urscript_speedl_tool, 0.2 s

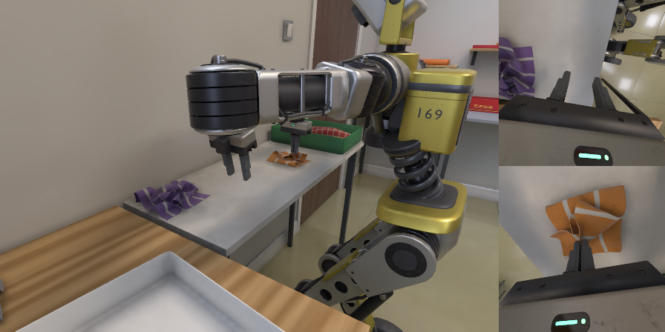R 182 367 1149, 1 100 3, -79 -1 62, 2. L -25 289 718, 15 97 19, 79 -1 -61, 42. Base. Camera 413, 0 35 94, 100 -1 0

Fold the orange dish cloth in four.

speedl(in_tool([-0.016, 0.005, -0.007, 0.04, 0.68, 0.06]), a=5) # right
rq_move(255) # right
speedl(in_tool([0.000, 0.000, 0.000, 0.00, 0.00, 0.00]), a=5) # left
rq_move(157) # left
set_base([0.000, 0.000, 0.00])
